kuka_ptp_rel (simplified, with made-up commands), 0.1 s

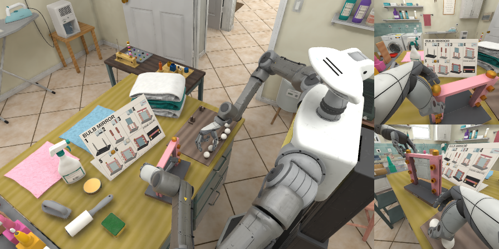R joints 53 59 -102 110 -18 -8 127, 471 -82 87, -28 50 -82, 87 49 0, 51, tips 13 17 134, 26 84 136, 7 84 135, -11 43 71. L joints 23 69 -48 129 27 -46 95, 566 228 213, 8 -54 -84, -99 -15 0, 49, tips 13 -18 134, 26 -83 135, 7 -84 135, -11 -43 71. Torso joints 893. Base. Camera 157 669 1120, 35 -60 -72, -87 -50 -1

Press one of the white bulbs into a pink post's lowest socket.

R: PTP_REL {A1 -1.20, A2 -0.58, A3 0.84, A4 -1.25, A5 -0.17, A6 0.94, A7 -0.56}
R: GRIP(40.9)
R: SET_thumb({thumb_x 0.5, thumb_y 1.0, thumb_z 0.0})
R: SET_index({index_x 0.0, index_y -1.5, index_z 0.0})
R: SET_middle({middle_x 0.0, middle_y -1.0, middle_z 0.0})
L: PTP_REL {A1 -0.16, A2 0.10, A3 0.06, A4 -0.01, A5 -0.03, A6 0.15, A7 -0.03}
L: GRIP(39.4)
L: SET_thumb({thumb_x 0.5, thumb_y -1.0, thumb_z 0.0})
L: SET_index({index_x 0.0, index_y 1.3, index_z 0.0})
L: SET_middle({middle_x 0.0, middle_y 1.0, middle_z 0.0})
